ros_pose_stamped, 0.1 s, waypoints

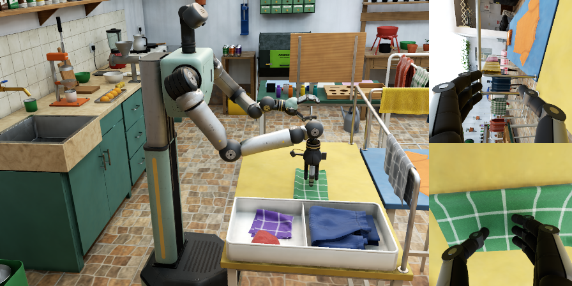R 610 -151 32, 0 0 -100, 3 100 0, 40, tips 0 -30 145, 23 28 147, 0 28 147, -23 28 147. L 626 194 246, 100 1 -9, -9 0 -100, 65, tips 0 42 145, 23 -41 147, 0 -41 147, -23 -41 147. Base. Camera 521 -1803 869, -18 91 -37, 98 18 -4
right_pose: {position: {x: 0.6095, y: -0.1509, z: 0.0323}, orientation: {x: 0.014, y: 1.000, z: 0.002, w: 0.000}}
right_gripper: {position: 0.0398}
right_thumb: {thumb_x: 0.0000, thumb_y: -0.0296, thumb_z: 0.1453}
right_index: {index_x: 0.0230, index_y: 0.0279, index_z: 0.1468}
right_middle: {middle_x: 0.0000, middle_y: 0.0280, middle_z: 0.1467}
right_ring: {ring_x: -0.0230, ring_y: 0.0283, ring_z: 0.1467}
left_pose: {position: {x: 0.6256, y: 0.1940, z: 0.2462}, orientation: {x: -0.525, y: 0.521, z: -0.473, w: 0.479}}
left_gripper: {position: 0.0648}
left_thumb: {thumb_x: 0.0000, thumb_y: 0.0419, thumb_z: 0.1454}
left_index: {index_x: 0.0230, index_y: -0.0408, index_z: 0.1465}
left_middle: {middle_x: 0.0000, middle_y: -0.0407, middle_z: 0.1468}
left_ring: {ring_x: -0.0230, ring_y: -0.0409, ring_z: 0.1467}
base: {forward: 0.0000, left: 0.0000, turn_left: 0.000}

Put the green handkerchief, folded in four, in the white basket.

right_pose: {position: {x: 0.6112, y: -0.1412, z: 0.0356}, orientation: {x: 0.009, y: 1.000, z: 0.010, w: -0.004}}
right_gripper: {position: 0.0453}
right_thumb: {thumb_x: 0.0000, thumb_y: -0.0326, thumb_z: 0.1452}
right_index: {index_x: 0.0230, index_y: 0.0308, index_z: 0.1464}
right_middle: {middle_x: 0.0000, middle_y: 0.0309, middle_z: 0.1463}
right_ring: {ring_x: -0.0230, ring_y: 0.0308, ring_z: 0.1466}
left_pose: {position: {x: 0.6258, y: 0.1937, z: 0.2462}, orientation: {x: -0.525, y: 0.521, z: -0.473, w: 0.479}}
left_gripper: {position: 0.0650}
left_thumb: {thumb_x: 0.0000, thumb_y: 0.0423, thumb_z: 0.1454}
left_index: {index_x: 0.0230, index_y: -0.0411, index_z: 0.1466}
left_middle: {middle_x: 0.0000, middle_y: -0.0406, middle_z: 0.1468}
left_ring: {ring_x: -0.0230, ring_y: -0.0415, ring_z: 0.1467}
base: {forward: 0.0000, left: -0.0008, turn_left: 0.000}
